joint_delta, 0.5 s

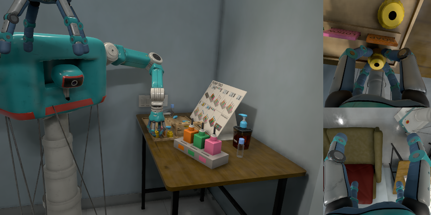R joints 110 63 -83 71 -68 106 123, 513 -319 1216, 0 0 -100, 0 100 0, 126, tips 0 -73 123, 72 0 123, 0 72 123, -72 0 123. L joints 25 83 -62 126 -120 64 66, 274 393 775, 0 1 -100, 98 19 0, 27, tips 0 19 122, 20 0 122, 0 -21 122, -20 0 122. Torso joints 460. Base. Camera 895 -562 1222, -51 82 -26, 84 53 3

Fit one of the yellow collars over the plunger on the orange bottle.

L508524519525528514534485t500479488i471500482m500530481r530500482 B500500500
